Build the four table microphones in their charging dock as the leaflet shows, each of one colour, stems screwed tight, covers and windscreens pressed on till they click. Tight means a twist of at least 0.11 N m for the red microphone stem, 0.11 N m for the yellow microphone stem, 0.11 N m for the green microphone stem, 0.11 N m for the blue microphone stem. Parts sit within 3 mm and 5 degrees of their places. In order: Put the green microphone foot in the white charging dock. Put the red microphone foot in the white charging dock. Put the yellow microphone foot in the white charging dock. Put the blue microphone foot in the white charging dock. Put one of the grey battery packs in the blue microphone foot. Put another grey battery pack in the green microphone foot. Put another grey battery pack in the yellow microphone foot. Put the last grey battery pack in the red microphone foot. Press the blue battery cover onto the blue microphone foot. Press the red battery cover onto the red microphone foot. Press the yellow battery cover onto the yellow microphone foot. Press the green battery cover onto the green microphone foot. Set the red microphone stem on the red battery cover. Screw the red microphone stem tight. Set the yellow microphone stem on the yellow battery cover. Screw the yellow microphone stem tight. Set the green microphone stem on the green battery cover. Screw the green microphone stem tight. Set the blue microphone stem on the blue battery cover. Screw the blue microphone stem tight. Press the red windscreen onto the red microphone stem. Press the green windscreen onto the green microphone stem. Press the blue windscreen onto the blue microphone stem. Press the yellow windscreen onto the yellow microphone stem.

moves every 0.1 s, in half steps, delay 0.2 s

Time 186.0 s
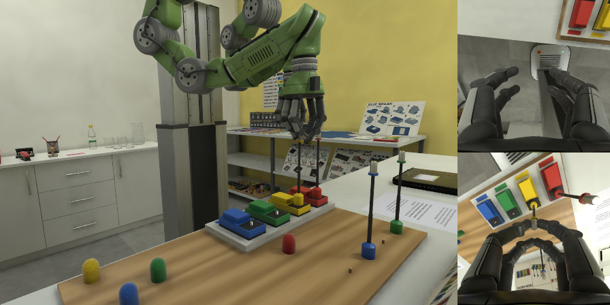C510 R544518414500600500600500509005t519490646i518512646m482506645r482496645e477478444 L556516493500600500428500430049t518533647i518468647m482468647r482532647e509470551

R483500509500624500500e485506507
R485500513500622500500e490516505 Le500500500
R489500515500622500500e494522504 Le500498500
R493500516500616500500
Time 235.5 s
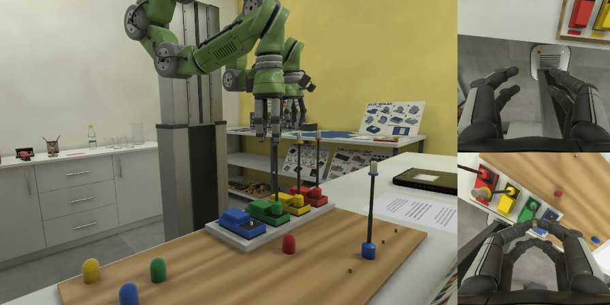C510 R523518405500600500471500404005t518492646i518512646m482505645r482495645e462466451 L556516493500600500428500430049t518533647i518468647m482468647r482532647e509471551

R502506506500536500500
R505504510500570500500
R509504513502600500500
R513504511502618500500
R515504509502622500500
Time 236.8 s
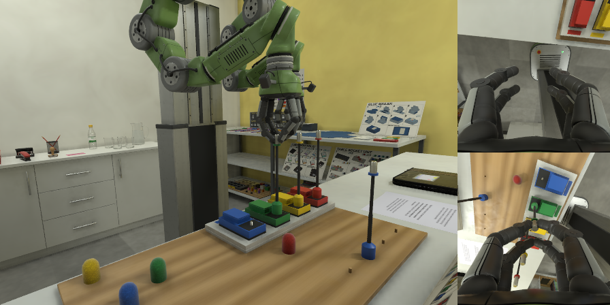C510 R530518407500600499428501570004t518492646i518512646m482505645r482495645e469478447 L556516493500600500428500430049t518533647i518468647m482468647r482532647e509471551

R501504484502622500500e509498493
R497502484500622500500e506504494
R493502483500622500500e502502496
R491504485500622500500e500502498
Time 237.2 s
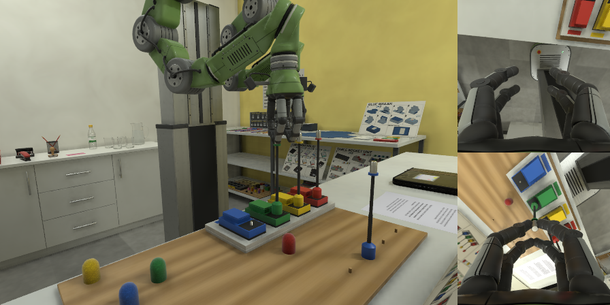C510 R531518403500600500516500599004t518492646i518512646m482505645r482495645e471478445 L556516493500600500428500430049t518533647i518468647m482468647r482532647e509471551

R487504487500622500500e496500502
R485502491500620500500e494502504
R482502495500622500500t501520489i499469482e492502505
R482502497500622500500i499468482e489502507
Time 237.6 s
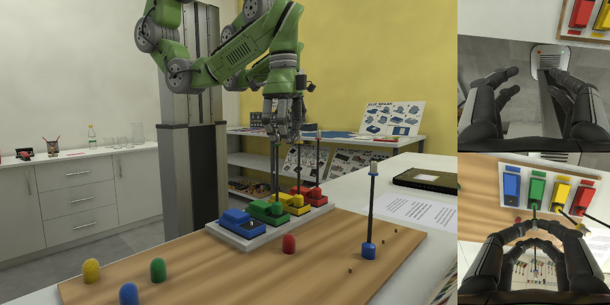C510 R529518401500600500579500561004t518492646i518512646m482505645r482495645e470478445 L556516493500600500428500430049t518533647i518468647m482468647r482532647e509471551

R482502499500622500500i499468482e487502509
R482502503500622500500i499468482e487500509
R483502507500622500500i499468482e487502511
R485502511500620500500i499468482e487504511
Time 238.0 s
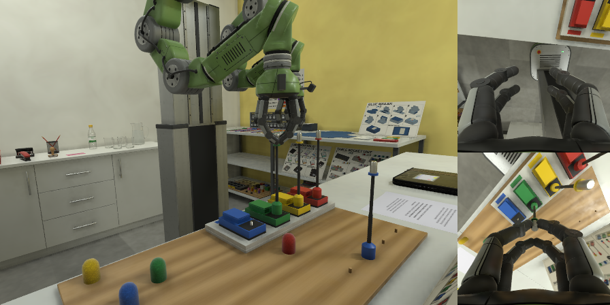C510 R525518401500600500595500470004t518492646i518512646m482505645r482495645e468478447 L556516493500600500428500430049t518533647i518468647m482468647r482532647e509470551

R489502513500622500500i499468482e489512509 Le500500500
R491502515500622500500i499468482e491518507 Le500496500
R495502516500620500500i499468482e494522504 Le500494500
R499502516500612500500i499468482e498520502 Le500494500
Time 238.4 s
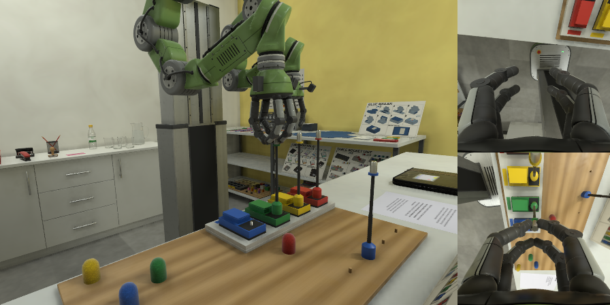C510 R523518403500600500539500408004t518492646i518512646m482505645r482495645e466480449 L556516493500600500428500430049t518533647i518468647m482468647r482532647e509470551

R499502510500574500500i499468482
R500502504i499468482
Ri499468482
Ri499468482
